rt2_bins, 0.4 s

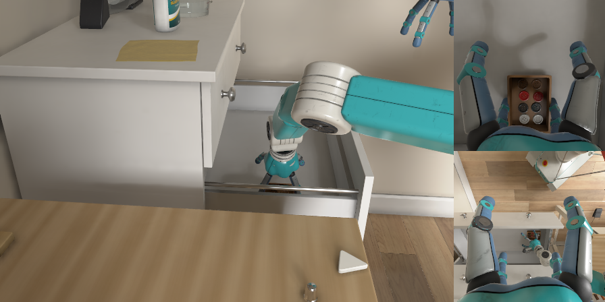R 418 2 978, 0 0 -100, 0 100 0, 126, tips 0 -73 123, 72 0 123, 0 72 123, -72 0 123. L 637 217 602, 32 -31 -89, -5 -95 32, 126, tips 0 80 119, 80 0 119, 0 -63 126, -63 0 126. Camera -43 941 1212, 69 -56 -47, -63 -78 0

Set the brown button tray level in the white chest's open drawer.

0 128 128 128 128 128 128 0 128 128 128 128 128 128 128 128 128 128 128 128 128 128 128 128 128 128 0 128 129 127 129 128 127 128 114 123 114 128 123
